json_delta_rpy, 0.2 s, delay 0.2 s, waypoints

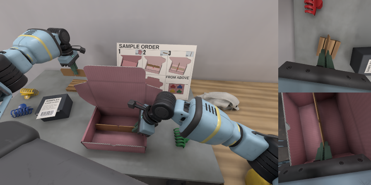R 390 117 870, -11 46 -88, 97 24 0, 2. L 590 572 936, 1 0 -100, -97 -24 -1, 2. Base. Head 19 46. Camera 178 26 1340, 66 23 -72, 32 -95 0

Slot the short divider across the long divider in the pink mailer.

{"right": {"position": {"x": 0.3, "y": -0.2, "z": -1.0}, "rotation": {"roll": -0.2, "pitch": -0.5, "yaw": 0.4}, "grip": 0.00}, "left": {"position": {"x": -66.5, "y": -13.2, "z": 38.0}, "rotation": {"roll": -0.3, "pitch": 0.1, "yaw": 13.4}, "grip": 0.00}, "base": {"forward": 0.0, "left": 0.1, "turn_left": 0.0}, "head": {"pan": -0.2, "tilt": -0.1}}
